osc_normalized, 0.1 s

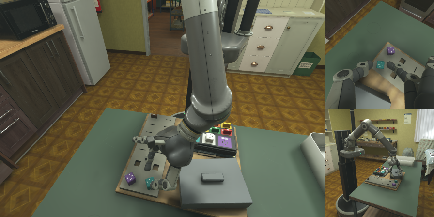R 730 130 108, 47 -33 -82, -59 -81 -1, 36, tips 0 -30 175, 30 125 157, 0 29 178, -30 124 157. Base. Camera 898 282 580, -61 -41 -68, -54 84 -1

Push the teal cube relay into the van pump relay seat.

[0.008, -0.011, -0.032, 0.025, 0.007, -0.044, 0.52, 0.000, 0.000, 0.000, 0.000, 0.000, 0.000, 0.000, 0.000, 0.000, 0.000, 0.000, 0.000, 0.000, 0.000, 0.000]
